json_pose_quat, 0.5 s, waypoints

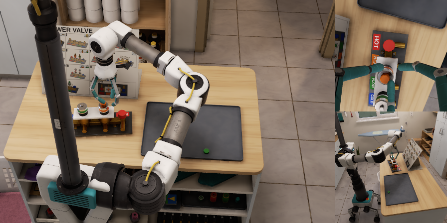R 525 69 157, 0 0 -100, -99 12 0, 32, tips 0 -23 199, 19 11 200, -19 11 200. Base. Camera -690 -415 1495, 66 14 -74, 21 -98 1
{"arm": {"position": [0.525, 0.069, 0.157], "rotation": [0.002, -0.663, 0.749, -0.001], "gripper": 0.032, "thumb": [0.000, -0.023, 0.199], "index": [0.019, 0.011, 0.200], "middle": [-0.019, 0.011, 0.200]}, "base": [0.000, 0.000, 0.000]}

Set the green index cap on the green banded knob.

{"arm": {"position": [0.501, -0.128, 0.123], "rotation": [0.001, -0.677, 0.736, -0.001], "gripper": 0.035, "thumb": [0.000, -0.024, 0.199], "index": [0.021, 0.012, 0.200], "middle": [-0.021, 0.012, 0.200]}}
